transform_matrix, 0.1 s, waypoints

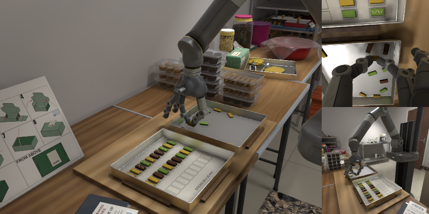R 569 82 73, 0 0 -100, 100 4 0, 8, tips 0 -18 175, 30 96 175, 0 13 177, -30 99 175. Camera -60 897 608, 63 -65 -43, -72 -69 -1
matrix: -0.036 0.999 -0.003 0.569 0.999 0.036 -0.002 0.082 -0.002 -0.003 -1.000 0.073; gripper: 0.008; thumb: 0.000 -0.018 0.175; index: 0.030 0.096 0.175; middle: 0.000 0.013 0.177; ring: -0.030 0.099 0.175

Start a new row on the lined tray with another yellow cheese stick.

matrix: -0.028 0.999 -0.014 0.529 1.000 0.028 -0.003 0.153 -0.003 -0.014 -1.000 0.100; gripper: 0.000; thumb: 0.000 -0.014 0.173; index: 0.030 0.095 0.176; middle: 0.000 0.007 0.175; ring: -0.030 0.094 0.177
